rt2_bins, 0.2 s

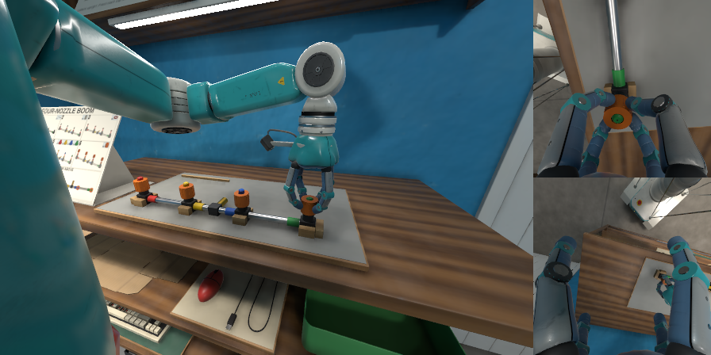R 418 -21 360, 0 0 -100, 0 100 0, 126, tips 0 -73 123, 72 0 123, 0 72 123, -72 0 123. L 410 238 79, 0 1 -100, 34 94 1, 24, tips 0 15 121, 20 0 122, 0 -22 123, -16 0 122. Base. Head 47 19. Camera 141 69 234, 64 69 -33, 73 -68 0

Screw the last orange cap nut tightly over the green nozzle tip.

0 128 128 128 128 128 128 0 128 128 128 128 128 128 128 128 128 128 128 128 128 128 128 127 128 179 237 128 128 128 127 127 128 128 128 127 127 127 129 128 128 128 128 128
